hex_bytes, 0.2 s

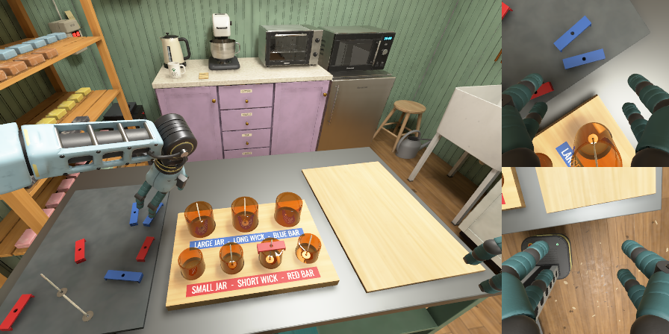R 370 314 160, 0 98 21, 100 0 0, 76, tips 19 -46 131, 19 46 131, -19 46 131, -19 -47 131. L -231 426 420, -39 90 19, 44 0 90, 89, tips 19 53 131, 19 -53 131, -19 -53 131, -19 53 131. Base. Camera 546, 0 62 78, 100 0 0

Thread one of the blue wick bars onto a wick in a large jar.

80080080080080080050680080080080080080080080080080080080094D7F09808D2808683335800800800800800800800800800800800800800800800
